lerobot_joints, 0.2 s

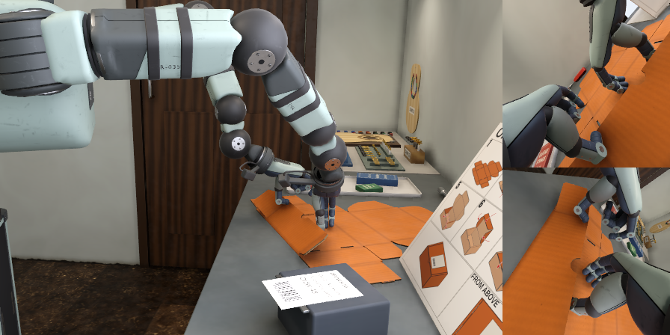R joints 97 6 35 68 5 -17 -76, 563 -20 17, 3 -7 -100, 38 92 -6, 42, tips 13 15 104, 16 72 106, 3 67 106, -10 65 102. L joints 107 6 28 102 20 49 -12, 552 79 44, 32 -3 -95, -94 13 -32, 30, tips 13 -11 90, 13 -69 92, 5 -37 63, -8 -34 56. Torso joints 725. Base. Camera 166 -906 390, 26 94 -25, 97 -26 1
{"right_j1.pos": 97.2, "right_j2.pos": 6.4, "right_j3.pos": 35.4, "right_j4.pos": 68.3, "right_j5.pos": 5.1, "right_j6.pos": -17.1, "right_j7.pos": -76.4, "right_grip.pos": 52, "right_thumb_x.pos": 12.8, "right_thumb_y.pos": 14.6, "right_thumb_z.pos": 104.3, "right_index_x.pos": 16.4, "right_index_y.pos": 71.6, "right_index_z.pos": 105.6, "right_middle_x.pos": 2.5, "right_middle_y.pos": 67.2, "right_middle_z.pos": 106.3, "right_ring_x.pos": -10.4, "right_ring_y.pos": 64.6, "right_ring_z.pos": 102.3, "left_j1.pos": 106.7, "left_j2.pos": 5.9, "left_j3.pos": 28.1, "left_j4.pos": 102.3, "left_j5.pos": 19.6, "left_j6.pos": 48.6, "left_j7.pos": -11.8, "left_grip.pos": 37, "left_thumb_x.pos": 12.7, "left_thumb_y.pos": -10.6, "left_thumb_z.pos": 90.3, "left_index_x.pos": 13.0, "left_index_y.pos": -68.9, "left_index_z.pos": 91.5, "left_middle_x.pos": 5.2, "left_middle_y.pos": -36.8, "left_middle_z.pos": 62.7, "left_ring_x.pos": -8.4, "left_ring_y.pos": -34.1, "left_ring_z.pos": 55.7, "t1.pos": 724.9, "forward.pos": 0.0, "left.pos": 0.0, "turn_left.pos": 0.0}

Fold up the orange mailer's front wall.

{"right_j1.pos": 94.5, "right_j2.pos": 4.2, "right_j3.pos": 34.4, "right_j4.pos": 64.3, "right_j5.pos": 6.7, "right_j6.pos": -20.3, "right_j7.pos": -76.0, "right_grip.pos": 53, "right_thumb_x.pos": 12.9, "right_thumb_y.pos": 14.8, "right_thumb_z.pos": 104.3, "right_index_x.pos": 17.2, "right_index_y.pos": 75.4, "right_index_z.pos": 104.9, "right_middle_x.pos": 5.5, "right_middle_y.pos": 65.2, "right_middle_z.pos": 107.3, "right_ring_x.pos": -10.4, "right_ring_y.pos": 64.5, "right_ring_z.pos": 102.3, "left_j1.pos": 104.0, "left_j2.pos": 5.0, "left_j3.pos": 25.4, "left_j4.pos": 98.4, "left_j5.pos": 15.1, "left_j6.pos": 49.0, "left_j7.pos": -14.3, "left_grip.pos": 37, "left_thumb_x.pos": 9.6, "left_thumb_y.pos": -9.6, "left_thumb_z.pos": 90.3, "left_index_x.pos": 12.5, "left_index_y.pos": -68.7, "left_index_z.pos": 91.0, "left_middle_x.pos": 5.3, "left_middle_y.pos": -37.2, "left_middle_z.pos": 62.3, "left_ring_x.pos": -8.4, "left_ring_y.pos": -34.4, "left_ring_z.pos": 55.4, "t1.pos": 722.2, "forward.pos": 0.1, "left.pos": 0.0, "turn_left.pos": 0.0}
